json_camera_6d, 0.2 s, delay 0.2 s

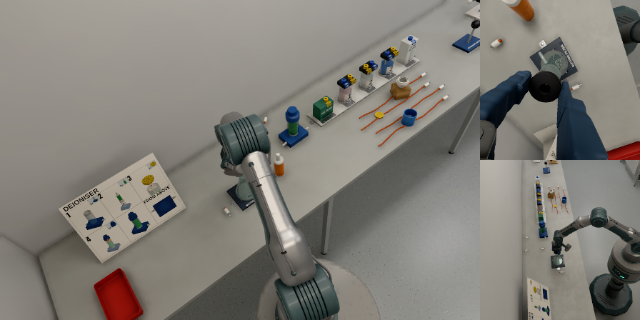R -10 51 1441, 14 60 79, -22 80 -56, 49. Base. Camera 1358, -15 -60 -79
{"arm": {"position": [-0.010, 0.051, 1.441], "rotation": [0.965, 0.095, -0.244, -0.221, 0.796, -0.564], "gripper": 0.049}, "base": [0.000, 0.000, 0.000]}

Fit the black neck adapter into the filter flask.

{"arm": {"position": [0.001, 0.064, 1.456], "rotation": [0.965, 0.093, -0.246, -0.221, 0.796, -0.563], "gripper": 0.046}, "base": [0.000, 0.000, 0.000]}
